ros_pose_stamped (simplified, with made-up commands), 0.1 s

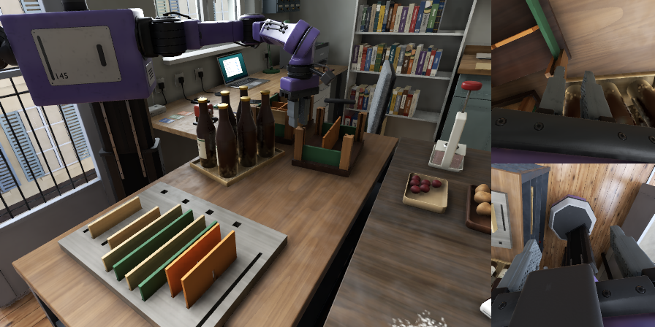R 401 -240 413, 0 0 -100, -35 -94 0, 94. L 285 588 155, 0 0 -100, 37 -93 0, 24. Base. Camera 1026 356 446, -87 9 -48, 13 99 -4
right_pose: {position: {x: 0.4011, y: -0.2400, z: 0.4125}, orientation: {x: -0.984, y: 0.176, z: 0.002, w: 0.000}}
right_gripper: {position: 0.0940}
left_pose: {position: {x: 0.2852, y: 0.5883, z: 0.1549}, orientation: {x: -0.982, y: -0.188, z: -0.002, w: 0.001}}
left_gripper: {position: 0.0240}
base: {forward: 0.0000, left: 0.0000, turn_left: 0.000}

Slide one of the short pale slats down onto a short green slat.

right_pose: {position: {x: 0.4013, y: -0.2401, z: 0.4124}, orientation: {x: -0.984, y: 0.176, z: 0.002, w: 0.000}}
left_pose: {position: {x: 0.3190, y: 0.5326, z: 0.1458}, orientation: {x: -0.993, y: -0.117, z: -0.002, w: 0.001}}
